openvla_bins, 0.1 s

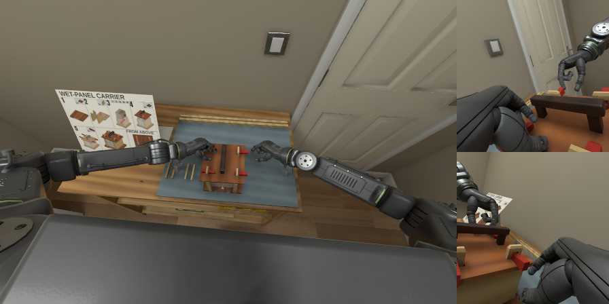R 107 14 671, -57 37 73, -46 -88 8, 12, tips 12 22 105, 13 57 106, 5 36 62, -9 34 55, -18 33 50. L -65 11 657, 57 45 68, -59 81 -4, 13, tips 13 -22 105, 12 -57 106, 5 -36 62, -8 -34 55, -18 -33 50. Base. Head 5 60. Camera 740, 0 -50 -87

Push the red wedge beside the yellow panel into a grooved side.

128 128 128 128 128 128 37 128 128 128 128 128 128 128 128 128 128 128 128 128 128 128 128 128 128 128 128 128 39 128 128 128 128 128 128 128 128 128 128 128 128 128 128 128 128 128 128 128 128
